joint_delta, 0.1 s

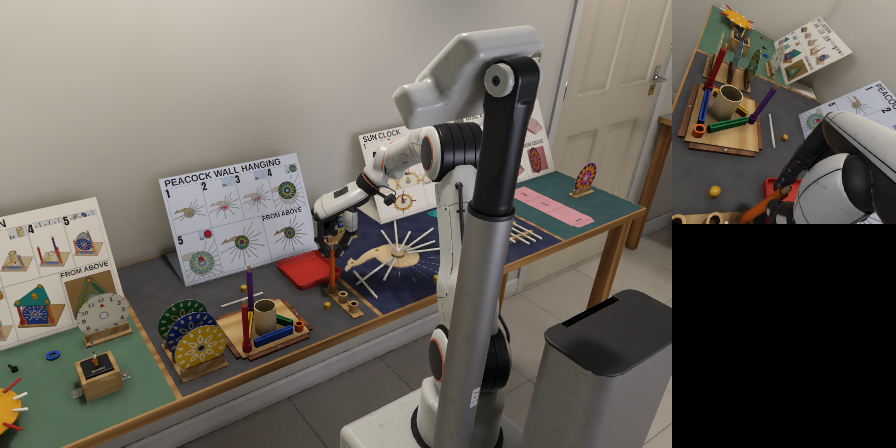R joints 23 25 95 24 75 -127, 631 -87 134, 3 4 -100, 50 87 5, 1, tips 22 49 176, 23 79 178, 9 64 89, -14 60 80, -31 59 72. Torso joints 463. Base. Camera -440 625 923, 73 -49 -48, -55 -84 2

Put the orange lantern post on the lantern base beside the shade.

R496470487474534524499t501513496i502488495m500499500r500500500l501500500 B500500500
